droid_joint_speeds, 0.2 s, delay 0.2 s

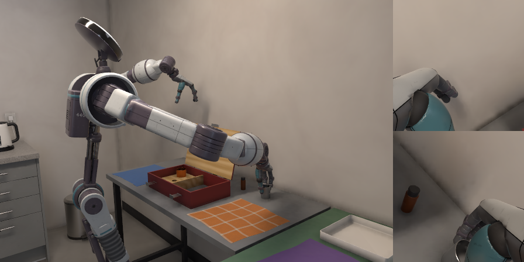R joints 67 60 -78 91 68 -38 6, 720 -349 890, 2 -3 -100, 88 47 0, 37, tips 22 29 153, 30 85 154, 5 88 154. L joints 108 65 -80 122 70 -87 63, 607 276 1306, 0 0 -100, -99 -12 0, 119, tips 22 14 152, 30 -130 154, 6 -130 154. Torso joints 561. Base. Camera -338 -1608 1493, 47 87 -18, 88 -48 -3

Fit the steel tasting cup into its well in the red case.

[0.15, 0.21, -0.07, 0.38, -0.08, -0.12, 0.26, 0.81, 0.000, 0.000, 0.000, 0.000, 0.000, 0.000, 0.000, 0.000, 0.000, 0.00, 0.01, 0.00, 0.01, 0.00, 0.00, 0.00, 0.00, 0.000, 0.000, 0.000, 0.000, 0.000, 0.000, 0.000, 0.000, 0.000, 0.001, 0.000, 0.000, 0.00]
